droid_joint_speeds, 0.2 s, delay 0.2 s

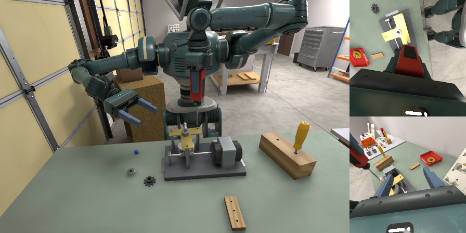R joints 57 80 -60 119 -48 30 -52, 461 -194 258, 46 82 -34, 87 -49 0, 80. L joints 116 14 -91 100 -64 91 -34, 364 -13 305, 1 0 -100, -87 49 -1, 42. Torso joints 487. Base. Camera 956 -97 526, -87 -1 -49, 2 100 -6

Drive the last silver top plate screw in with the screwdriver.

[0.00, 0.00, 0.00, 0.00, 0.01, 0.00, -0.01, 0.27, -0.07, 0.02, -0.06, 0.09, -0.09, -0.09, 0.04, 0.71, 0.000, 0.000, 0.000, 0.00]
